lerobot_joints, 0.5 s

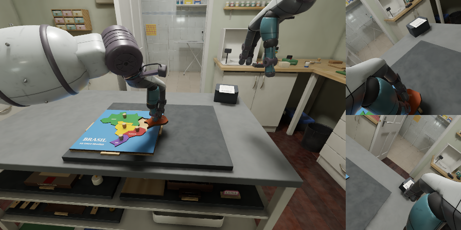R joints 137 56 -65 109 -103 97 -131, 724 -260 279, 0 0 -100, 100 0 0, 119, tips 21 -14 152, 30 130 154, 6 130 155. L joints 134 41 -85 111 71 -74 53, 754 35 102, -1 -1 -100, -94 35 1, 1, tips 23 -48 153, 30 -68 151, 5 -71 151. Torso joints 280. Camera 268 -3 375, 87 -4 -49, -4 -100 0
{"right_j1.pos": 137.0, "right_j2.pos": 56.3, "right_j3.pos": -65.4, "right_j4.pos": 109.2, "right_j5.pos": -102.7, "right_j6.pos": 96.7, "right_j7.pos": -130.9, "right_grip.pos": 100, "right_thumb_x.pos": 21.3, "right_thumb_y.pos": -13.5, "right_thumb_z.pos": 151.9, "right_index_x.pos": 30.0, "right_index_y.pos": 129.6, "right_index_z.pos": 153.6, "right_middle_x.pos": 5.7, "right_middle_y.pos": 130.2, "right_middle_z.pos": 154.5, "left_j1.pos": 133.8, "left_j2.pos": 40.8, "left_j3.pos": -84.6, "left_j4.pos": 111.0, "left_j5.pos": 71.0, "left_j6.pos": -74.2, "left_j7.pos": 53.0, "left_grip.pos": 1, "left_thumb_x.pos": 22.9, "left_thumb_y.pos": -48.2, "left_thumb_z.pos": 153.1, "left_index_x.pos": 30.2, "left_index_y.pos": -68.1, "left_index_z.pos": 151.1, "left_middle_x.pos": 5.1, "left_middle_y.pos": -70.9, "left_middle_z.pos": 150.8, "t1.pos": 279.9}

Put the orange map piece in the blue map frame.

{"right_j1.pos": 136.9, "right_j2.pos": 56.3, "right_j3.pos": -65.5, "right_j4.pos": 109.2, "right_j5.pos": -102.8, "right_j6.pos": 96.7, "right_j7.pos": -130.9, "right_grip.pos": 100, "right_thumb_x.pos": 21.2, "right_thumb_y.pos": -13.5, "right_thumb_z.pos": 151.9, "right_index_x.pos": 30.0, "right_index_y.pos": 129.5, "right_index_z.pos": 153.6, "right_middle_x.pos": 5.7, "right_middle_y.pos": 130.2, "right_middle_z.pos": 154.5, "left_j1.pos": 135.3, "left_j2.pos": 35.5, "left_j3.pos": -88.1, "left_j4.pos": 105.8, "left_j5.pos": 61.9, "left_j6.pos": -93.7, "left_j7.pos": 86.5, "left_grip.pos": 0, "left_thumb_x.pos": 22.8, "left_thumb_y.pos": -57.4, "left_thumb_z.pos": 150.4, "left_index_x.pos": 29.7, "left_index_y.pos": -63.5, "left_index_z.pos": 149.1, "left_middle_x.pos": 5.8, "left_middle_y.pos": -65.4, "left_middle_z.pos": 148.2, "t1.pos": 280.3}
